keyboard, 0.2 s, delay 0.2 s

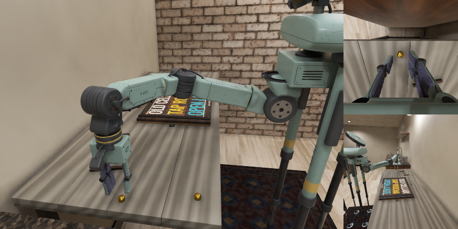R -162 424 461, 1 100 0, -98 1 19, 39. Base. Camera 479, -2 42 91, 100 4 0

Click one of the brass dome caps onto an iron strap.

-
